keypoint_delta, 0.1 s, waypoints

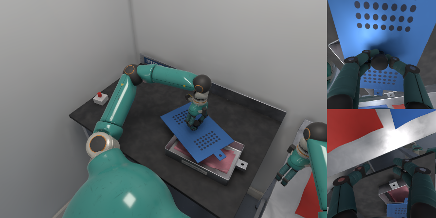R 429 760 404, 0 100 0, -84 0 -55, 52, tips 0 -35 146, 12 34 146, -12 34 147. L 125 786 672, -3 100 -2, 84 3 53, 11, tips 0 15 145, 12 -13 146, -12 -15 146. Base. Camera 895, -2 71 70, 100 3 0

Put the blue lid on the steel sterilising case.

R499500499497499498505499503t500500500i500500500m500500500 L508499479489500496514501501t500484493i500513494m500514494 B500500500
